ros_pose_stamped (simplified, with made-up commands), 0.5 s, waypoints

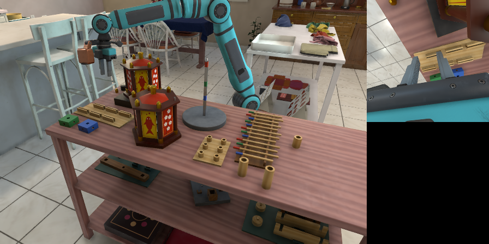R 589 -617 920, 11 -1 -99, 17 99 1, 36. Camera 1522 172 1336, -79 -33 -51, -38 93 0
pose: {position: {x: 0.5887, y: -0.6171, z: 0.9204}, orientation: {x: 0.085, y: 0.995, z: 0.000, w: 0.056}}
gripper: {position: 0.0360}

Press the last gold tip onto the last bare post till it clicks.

pose: {position: {x: 0.4757, y: -0.6628, z: 0.8597}, orientation: {x: 0.235, y: 0.972, z: 0.000, w: 0.005}}
